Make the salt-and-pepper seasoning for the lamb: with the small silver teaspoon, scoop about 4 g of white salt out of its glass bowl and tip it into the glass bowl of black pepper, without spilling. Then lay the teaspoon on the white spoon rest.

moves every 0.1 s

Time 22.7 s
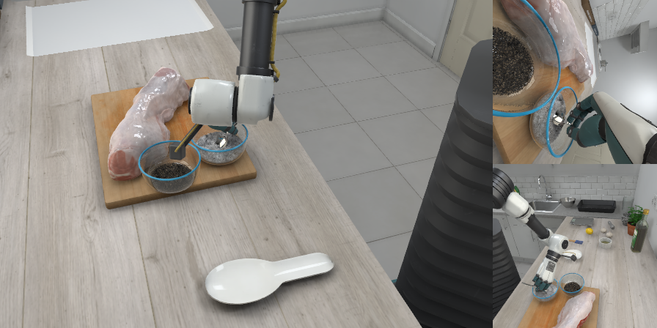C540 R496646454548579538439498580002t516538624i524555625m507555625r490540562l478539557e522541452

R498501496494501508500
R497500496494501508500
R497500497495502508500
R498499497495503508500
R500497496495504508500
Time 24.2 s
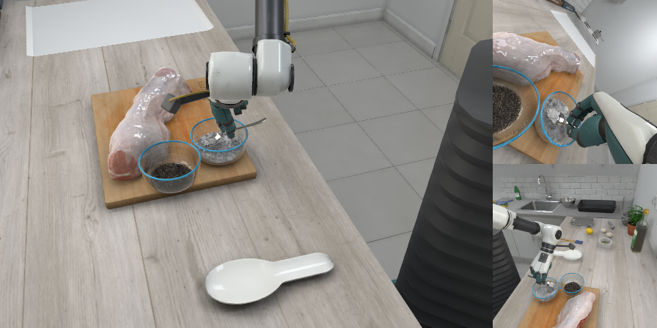C540 R496641446518598511473494596002t516538624i524555625m507555625r490540562l478539557e524548477

R504489494499509507500
R504491495499507505500
R502493497499504503500
hold
hold
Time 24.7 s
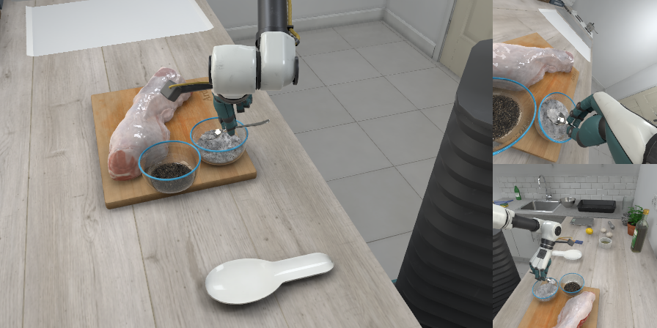C540 R497638444512599508481494598002t516538624i524555625m507555625r490540562l478539557e524549478

hold
hold
hold
hold
R495498496499497501500
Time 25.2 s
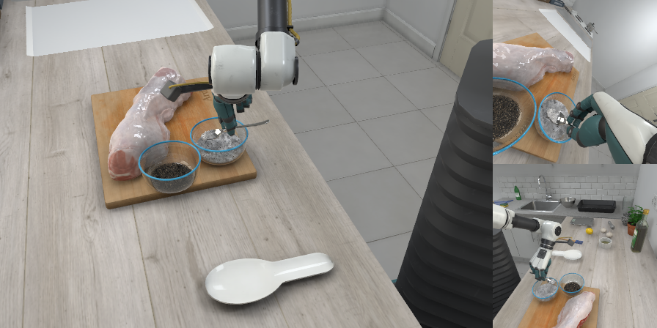C540 R497638444512599508481494598002t516538624i524555625m507555625r490540562l478539557e524549478

R489497493498493501500
R483496491498488502500
R480497491498485502500
R479497491498483501500
R480498492498482500500
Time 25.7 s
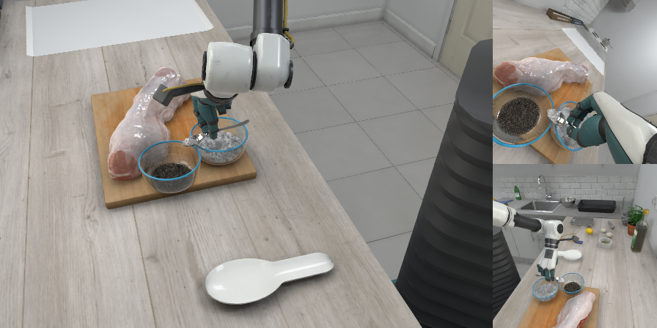C540 R487637440509599507458497591002t516538624i524555625m507555625r490540562l478539557e524547476

R481499493499481500500
R481500494499481501500
R482500494500481500500
R484500495501482499500
R487499497503482499500
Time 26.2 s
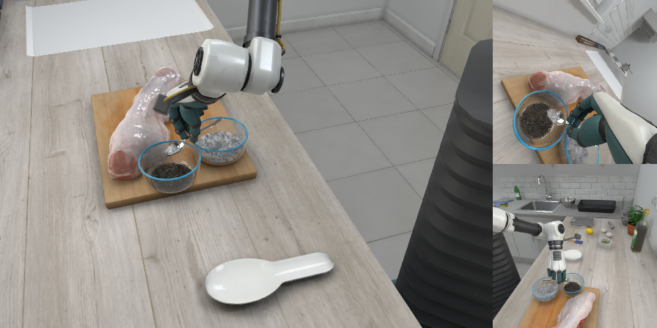C540 R477638438507599510431497573002t516538624i524555625m507555625r490540562l478539557e524550479

R491499499505483498500
R494498500506483497500
R495498500508483496500
R496498501508484496500
R495498501509484496500
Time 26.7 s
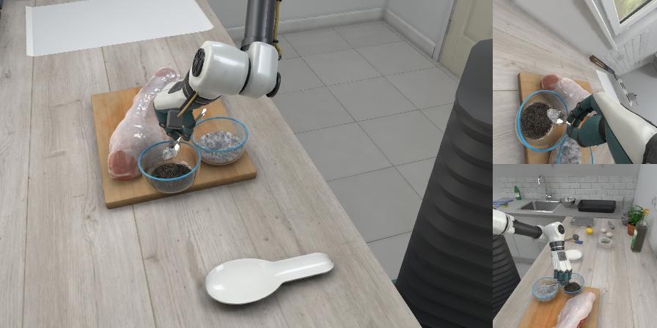C540 R474638439509597525413495549002t516538624i524555625m507555625r490540562l478539557e524551479

R496498500509483497500
R495497499509482498500
R496498499509482498500
R495498498509482498500
R495498498510482498500
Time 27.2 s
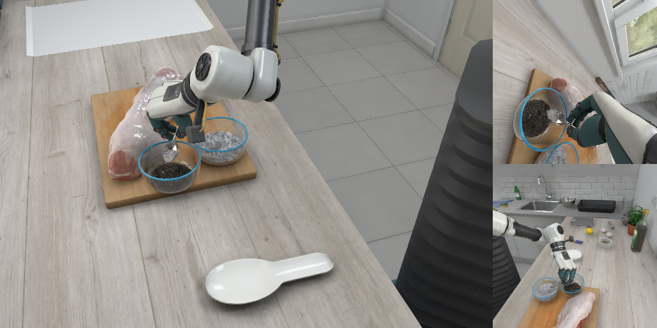C540 R470637439502591542402494519002t516538624i524555625m507555625r490540562l478539557e524552479

R496498497510482499500
R496498497510482500500
R497498496510482500500
R497499496510483500500
R498498495511483501500
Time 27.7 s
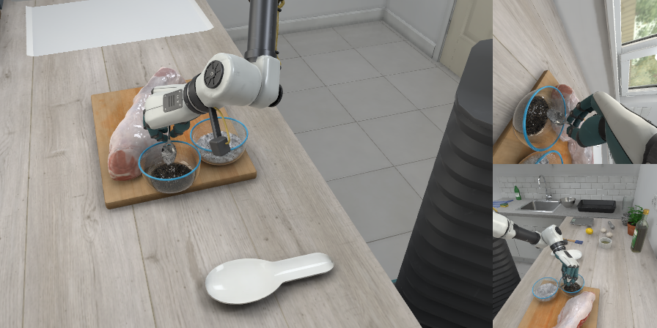C540 R467637438488582556401494487002t516538624i524555625m507555625r490540562l478539557e523553478

R498498494511482502500
R499498494511482502500
R499499495510483503500
R500499495510483503500
R501498494511483504500
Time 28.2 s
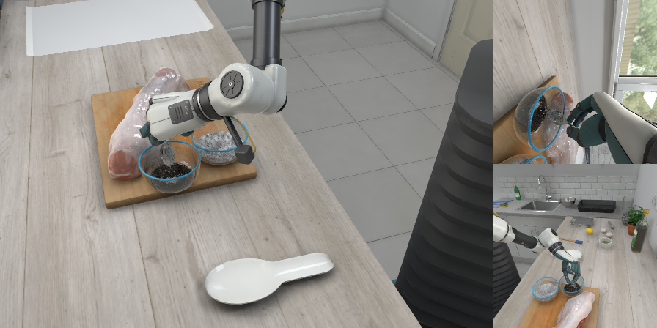C540 R465636435466569564410496456002t516538624i524555625m507555625r490540562l478539557e523555478

R501498494511483505500
R502498494511483505500
R502499494511483505500
R503499494510483506500
R503499494510483507500
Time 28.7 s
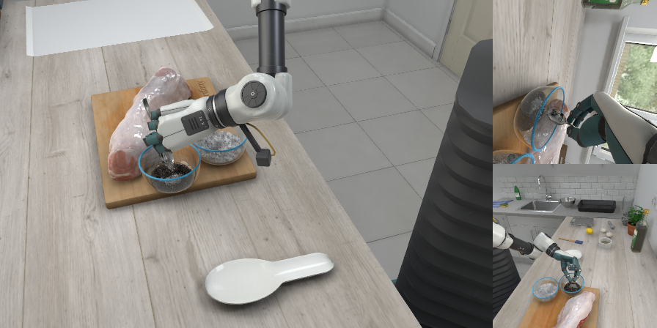C540 R465636432441552561427499431002t516538624i524555625m507555625r490540562l478539557e524558481

R504499495510483507500
R505499495510484507500
R506499495510484508500
R505499495510485508500
R505499496508487506500
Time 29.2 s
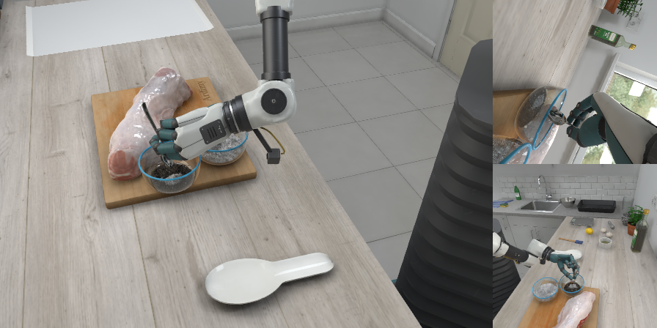C540 R466635429420533550449505414002t516538624i524555625m507555625r490540562l478539557e526562484

R505500497506490505500
hold
R501499499502498501500
hold
R501498499
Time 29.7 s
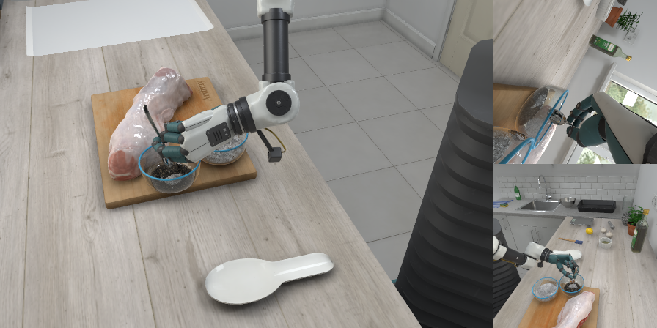C540 R467635429415528545455507411002t516538624i524555625m507555625r490540562l478539557e526563486

hold
R502494497498501500500
R502487492496503500500
R504480486493506499500
R506475481490507498500
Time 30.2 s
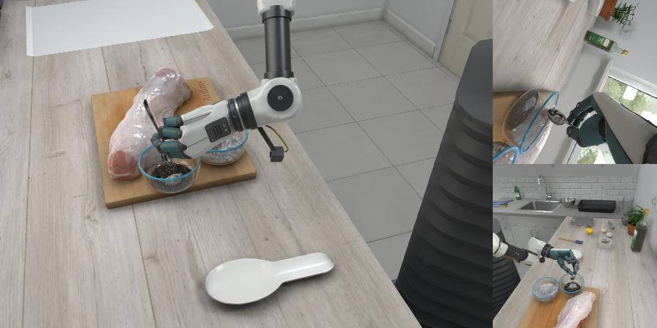C540 R468630425418532548450502413002t516538624i524555625m507555625r490540562l478539557e526563486

R509474476487508496500
R511476473486507494500
R514481471485505492500
R516488470484503489500
R517495470484501487500
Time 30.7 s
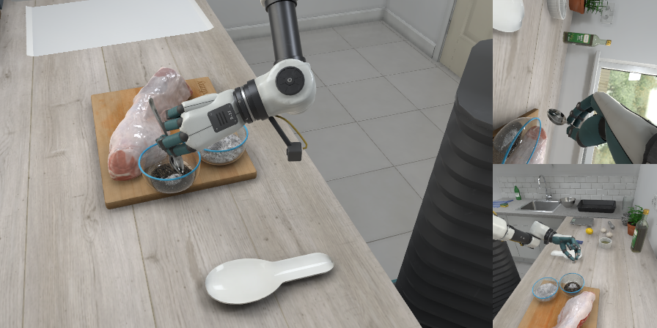C540 R474623412429555543441488420002t516538624i524555625m507555625r490540562l478539557e524554479

R517500470484500486500
R518504471485500486500
R518506471485500485500
R518509471486500485500
R518510471486500484500
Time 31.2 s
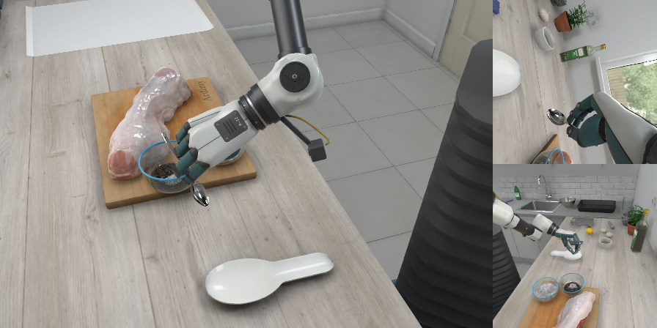C540 R483627396446580526437483424002t516538624i524555625m507555625r490540562l478539557e522545470

R519511472487500484500
R519511473487500483500
R519512473487501482500
R518513473488501482500
R519513473490502482500
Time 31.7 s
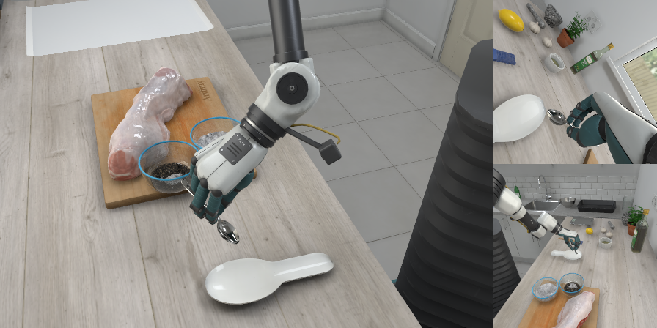C540 R493635382474596507432486428002t516538624i524555625m507555625r490540562l478539557e522538458

R519513474492502482500
R518511477493502483500
R516509481495502486500
R512506488497502490500
hold
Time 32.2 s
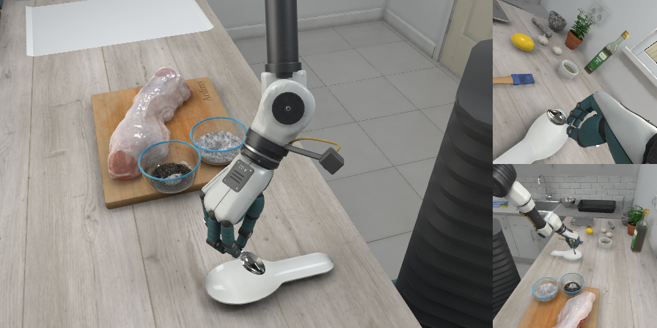C540 R501641372498600498427497432002t516538624i524555625m507555625r490540562l478539557e524534445

hold
R501498501499500500500
hold
R501498500
R501499500
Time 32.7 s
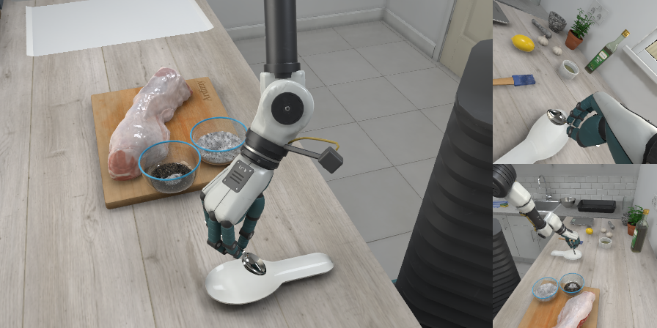C540 R501641372498600498427497432002t516538624i524555625m507555625r490540562l478539557e524534445

R501505500
R500513500
R500521500
R500526501
R501525501
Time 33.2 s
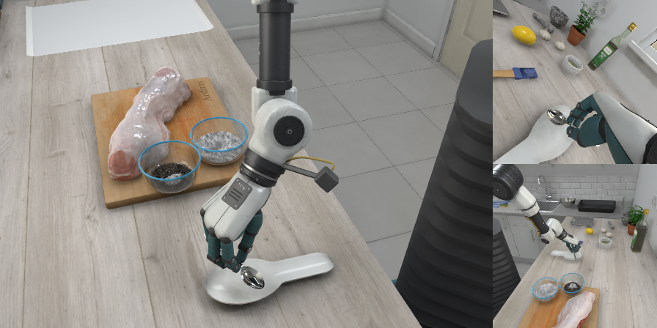C540 R500651372498600498427497432002t516538624i524555625m507555625r490540562l478539557e524538439

R502519501
R502511500
R502505501
hold
R501499500
